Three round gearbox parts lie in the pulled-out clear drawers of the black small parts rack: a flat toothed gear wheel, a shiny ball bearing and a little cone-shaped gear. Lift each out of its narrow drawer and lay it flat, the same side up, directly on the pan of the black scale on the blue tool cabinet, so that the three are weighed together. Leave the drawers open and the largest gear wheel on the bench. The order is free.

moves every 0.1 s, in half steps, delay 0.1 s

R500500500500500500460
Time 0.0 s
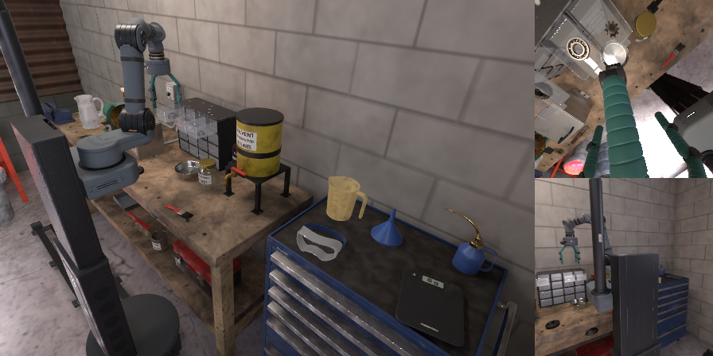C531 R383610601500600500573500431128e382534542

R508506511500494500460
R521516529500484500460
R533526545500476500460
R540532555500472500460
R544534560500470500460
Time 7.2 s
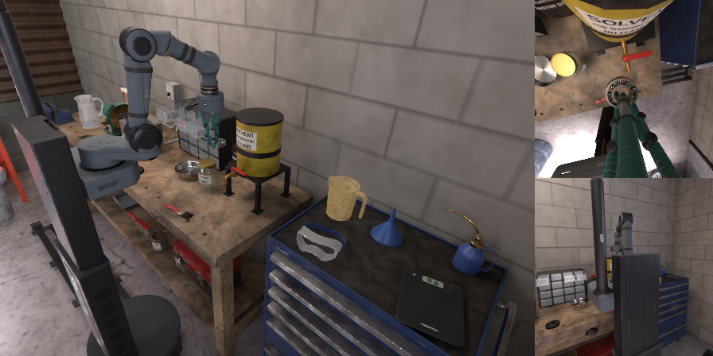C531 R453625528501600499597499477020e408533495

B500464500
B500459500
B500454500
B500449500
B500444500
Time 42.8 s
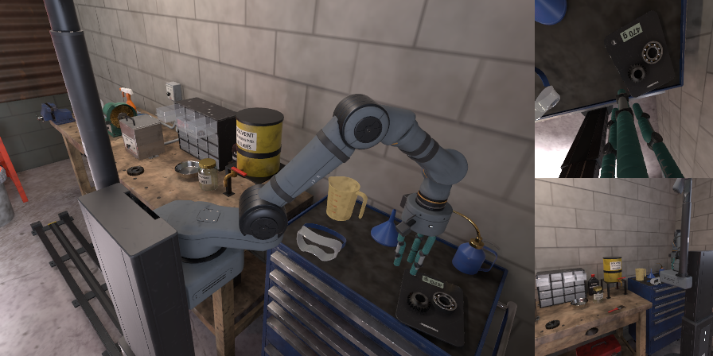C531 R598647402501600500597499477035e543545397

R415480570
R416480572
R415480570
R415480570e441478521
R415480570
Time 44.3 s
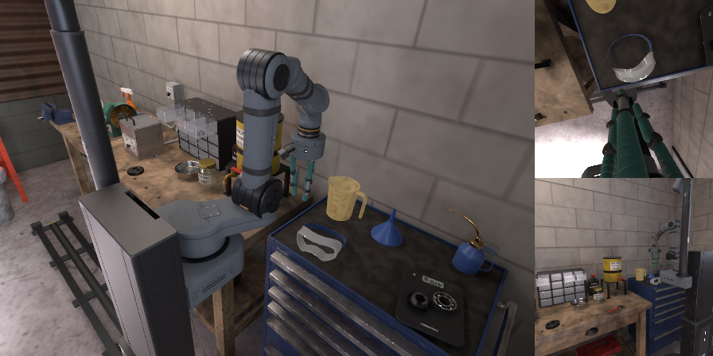C531 R530630458501600500597499477035e498532414

R421480565
R436484555
R454488539
R474494519
hold
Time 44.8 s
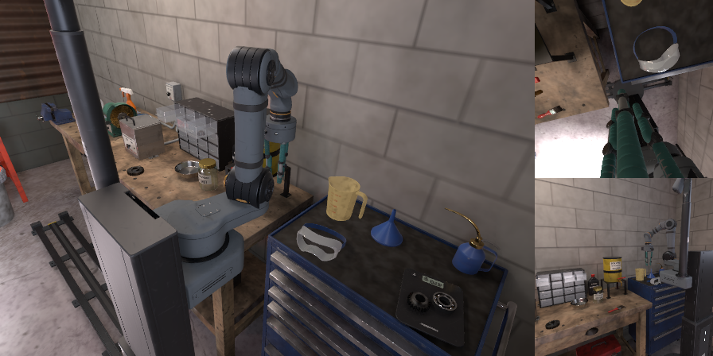C531 R513626472501600500597499477035e493532420

hold
hold
hold
hold
B500502500
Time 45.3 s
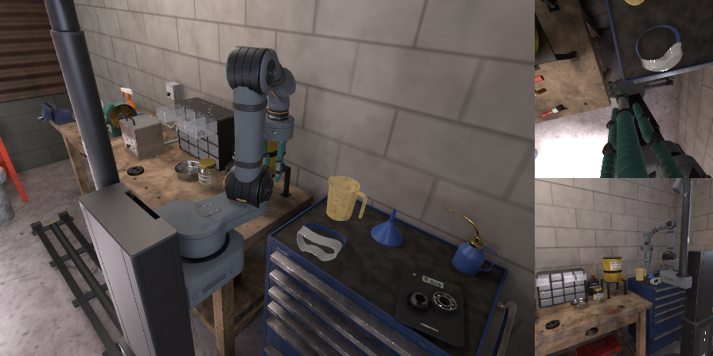C531 R512626472500600500597500477035e493532420

B500508500
B500517500
B500526500
B500534500
B500542500
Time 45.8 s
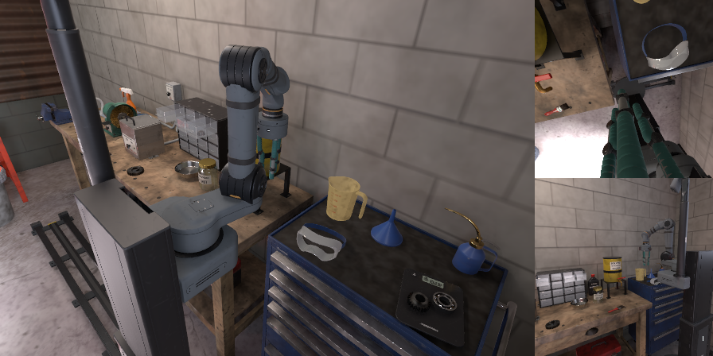C531 R505626479500600500597500477035e486532427

B500549500
B501555500
B501560500
B500564499
B500567499
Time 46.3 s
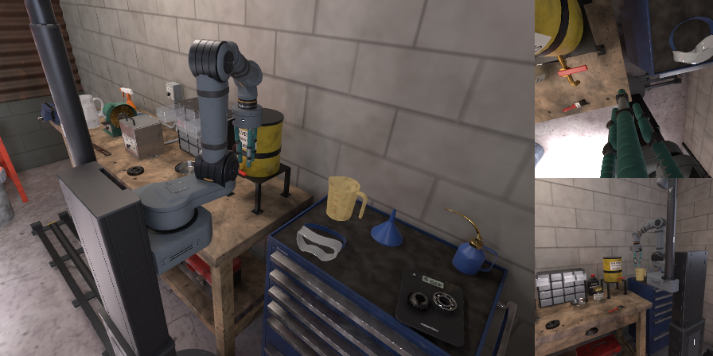C531 R482626500500600500597500477035e463532448

B501569500
B501569500
B500569500
B500568500
B500565500
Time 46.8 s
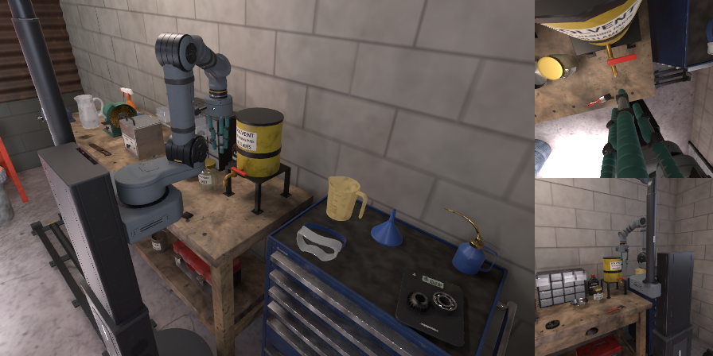C531 R455626526500600500597500477035e436532474

B501561500
B501556500
B500550500
B500543499
B500536499
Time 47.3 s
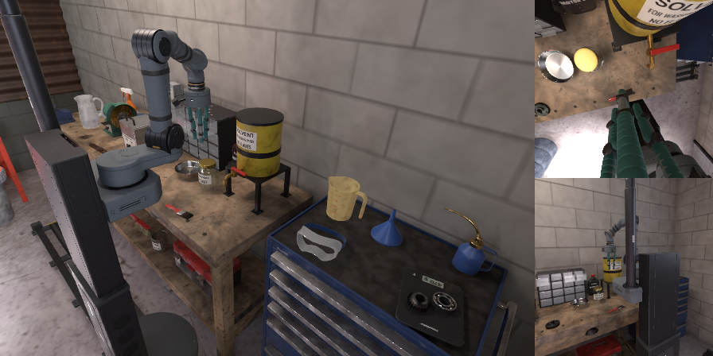C531 R433626546500600500597499477035e414532494

B500528500
B500519500
B500511500
hold
hold
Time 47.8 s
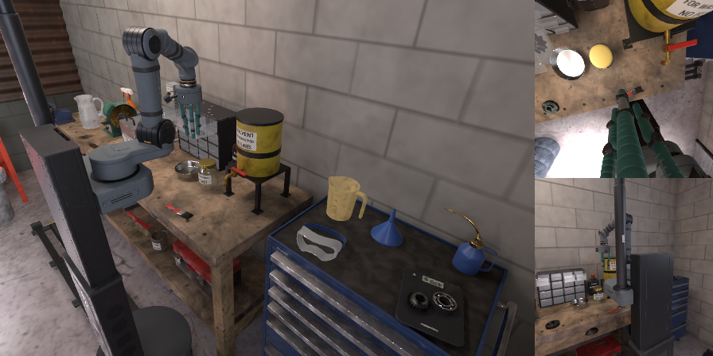C531 R426626552501600500597499477035e408532500

hold
hold
hold
R497500530500508500508
R496502558500514500500
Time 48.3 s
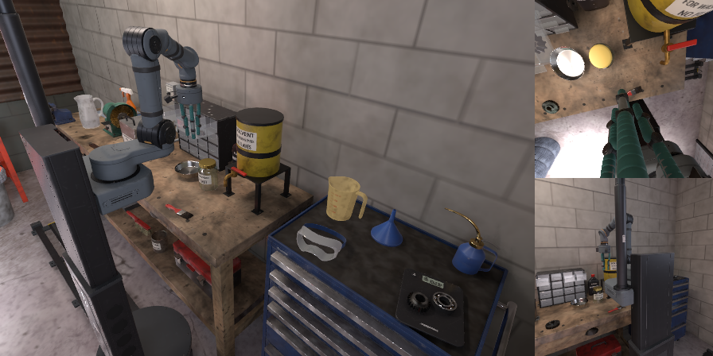C531 R427626554500600500597500475036e408532502

R494504586499520498500
R492504600499524498500
R490504604500526497500
R492504603500528497500
R494504604502528499500
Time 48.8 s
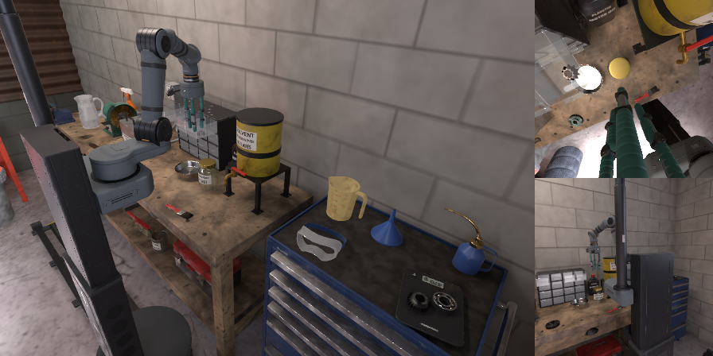C531 R424627580501600498589498454043e408536527

R494504606503526498500
R492504608503526498500
R492502600500524497500
R493502585502520499500
R495502564503516498500
